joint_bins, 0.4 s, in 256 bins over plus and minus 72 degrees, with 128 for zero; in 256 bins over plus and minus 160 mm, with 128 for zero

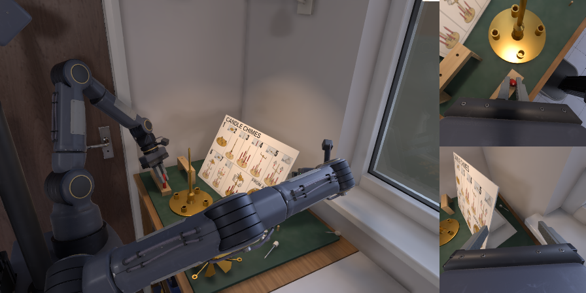R joints 8 60 27 37 9 60 -70, 747 -85 223, 38 75 -54, 89 -46 0, 110. L joints 32 13 -1 116 14 42 -102, 384 329 74, 23 -37 -90, -84 -54 0, 12. Torso joints 498. Base. Camera 133 -667 717, 40 80 -44, 90 -44 2

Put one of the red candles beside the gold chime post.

128 128 128 128 128 128 128 255 124 120 128 125 124 138 136 19 128 128 128 128
